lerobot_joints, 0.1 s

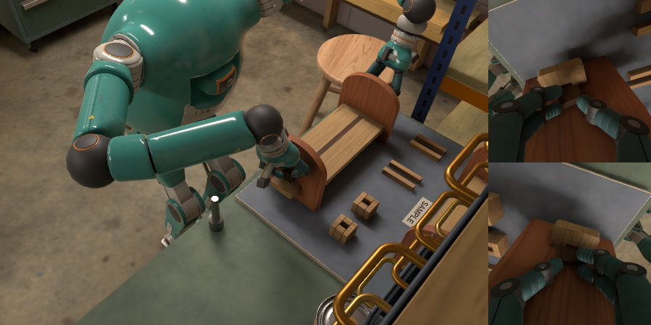R joints 112 70 -68 107 113 -74 -140, 490 -91 967, -1 41 -91, -93 -34 -14, 16, tips 0 -17 146, 12 16 146, -12 16 147. L joints 128 94 -97 107 -54 70 15, 479 254 965, 2 -41 -91, 95 -28 15, 17, tips 0 17 145, 12 -17 147, -12 -17 147. Torso joints 389. Base. Camera 881 -626 1767, -45 46 -76, 70 71 2
{"right_j1.pos": 111.8, "right_j2.pos": 69.9, "right_j3.pos": -68.3, "right_j4.pos": 106.5, "right_j5.pos": 112.8, "right_j6.pos": -74.0, "right_j7.pos": -139.8, "right_grip.pos": 12, "right_thumb_x.pos": 0.0, "right_thumb_y.pos": -16.7, "right_thumb_z.pos": 145.6, "right_index_x.pos": 11.5, "right_index_y.pos": 15.8, "right_index_z.pos": 146.3, "right_middle_x.pos": -11.5, "right_middle_y.pos": 16.2, "right_middle_z.pos": 146.6, "left_j1.pos": 128.1, "left_j2.pos": 94.3, "left_j3.pos": -97.1, "left_j4.pos": 107.4, "left_j5.pos": -53.6, "left_j6.pos": 70.0, "left_j7.pos": 14.9, "left_grip.pos": 13, "left_thumb_x.pos": 0.0, "left_thumb_y.pos": 17.1, "left_thumb_z.pos": 145.4, "left_index_x.pos": 11.5, "left_index_y.pos": -16.6, "left_index_z.pos": 146.9, "left_middle_x.pos": -11.5, "left_middle_y.pos": -16.7, "left_middle_z.pos": 147.0, "t1.pos": 389.3, "forward.pos": 0.0, "left.pos": 0.0, "turn_left.pos": 0.0}

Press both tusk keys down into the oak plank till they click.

{"right_j1.pos": 110.5, "right_j2.pos": 69.7, "right_j3.pos": -68.6, "right_j4.pos": 106.7, "right_j5.pos": 111.8, "right_j6.pos": -73.0, "right_j7.pos": -140.1, "right_grip.pos": 13, "right_thumb_x.pos": 0.0, "right_thumb_y.pos": -17.1, "right_thumb_z.pos": 145.7, "right_index_x.pos": 11.5, "right_index_y.pos": 16.2, "right_index_z.pos": 146.4, "right_middle_x.pos": -11.5, "right_middle_y.pos": 17.2, "right_middle_z.pos": 146.6, "left_j1.pos": 126.9, "left_j2.pos": 94.1, "left_j3.pos": -97.4, "left_j4.pos": 107.7, "left_j5.pos": -54.1, "left_j6.pos": 68.7, "left_j7.pos": 14.6, "left_grip.pos": 13, "left_thumb_x.pos": 0.0, "left_thumb_y.pos": 17.7, "left_thumb_z.pos": 145.5, "left_index_x.pos": 11.5, "left_index_y.pos": -16.6, "left_index_z.pos": 147.0, "left_middle_x.pos": -11.5, "left_middle_y.pos": -16.4, "left_middle_z.pos": 147.0, "t1.pos": 389.2, "forward.pos": 0.0, "left.pos": -0.2, "turn_left.pos": 0.0}
